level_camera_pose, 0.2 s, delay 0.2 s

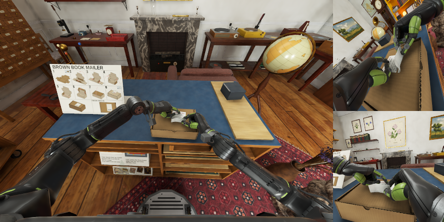R 90 453 353, -70 58 43, 19 -43 88, 0, tips 16 42 124, 16 54 125, 7 45 66, -10 42 59, -21 41 53. L 12 485 405, 25 96 14, -82 29 -49, 0, tips 33 -78 95, 29 -110 121, 5 -40 64, -10 -38 59, -22 -37 55. Base. Head 0 47. Camera 1391, 0 73 68, 100 0 0
R522613338430558543519457588000t500500500i500500500m500500500r500500500l500500500 L503621351525596514418529451000t500500500i500500500m500500500r500500500l500500500 B500500500 E500500

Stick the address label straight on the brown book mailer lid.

R523614339430558543519457588000t500503499i501496498 L502623352522597513417526450000t500500499i496504502l500500499
